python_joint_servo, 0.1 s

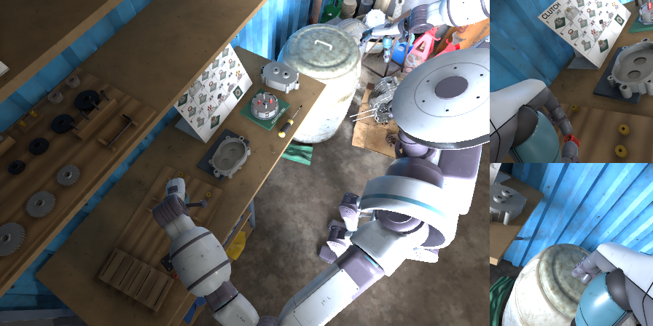R joints 62 140 -78 133 66 -11 48, 299 -653 151, -1 0 -100, 94 -35 0, 119, tips 21 -14 152, 30 130 154, 6 130 155. L joints 87 67 -57 100 89 -61 -16, 739 363 135, 0 0 -100, -73 68 0, 3, tips 24 -41 133, 27 -72 135, 8 -56 79. Torso joints 447. Base. Camera 324 556 1185, 23 -37 -90, -89 -44 -5
right.servo_j([1.087, 2.438, -1.365, 2.315, 1.150, -0.195, 0.838])
right.gripper.move(0.119)
right.move_thumb(0.021, -0.014, 0.152)
right.move_index(0.030, 0.130, 0.154)
right.move_middle(0.006, 0.130, 0.155)
left.servo_j([1.516, 1.166, -0.996, 1.742, 1.553, -1.067, -0.274])
left.gripper.move(0.003)
left.move_thumb(0.024, -0.041, 0.133)
left.move_index(0.027, -0.072, 0.135)
left.move_middle(0.008, -0.056, 0.079)
torso.move(0.447)
base.move(0.000, 0.000, 0.000)

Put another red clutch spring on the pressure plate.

right.servo_j([1.086, 2.439, -1.365, 2.315, 1.151, -0.193, 0.837])
left.servo_j([1.530, 1.122, -1.015, 1.820, 1.474, -1.067, -0.143])
left.gripper.move(0.000)
left.move_thumb(0.025, -0.047, 0.131)
left.move_index(0.028, -0.067, 0.133)
